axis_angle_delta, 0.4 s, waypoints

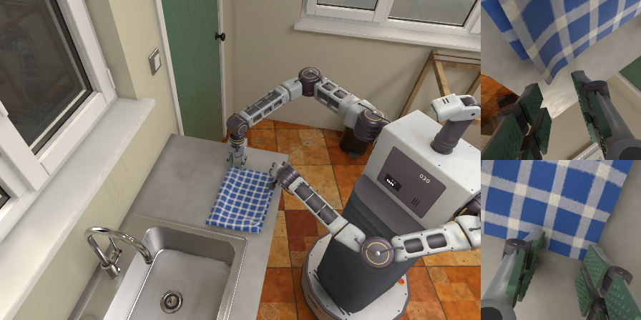R 459 -586 930, 4 5 -100, 68 -74 -1, 47. L 332 -437 955, -32 -65 -69, 64 -68 36, 36. Camera 974 276 2090, -35 -56 -75, -85 52 1

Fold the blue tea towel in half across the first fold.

right position: -0.1 0.0 -0.5; rotation: 0.88 -0.48 0.00 0.5; gripper: 4.7
left position: -0.1 -0.2 -0.4; rotation: 0.17 -0.91 0.38 0.1
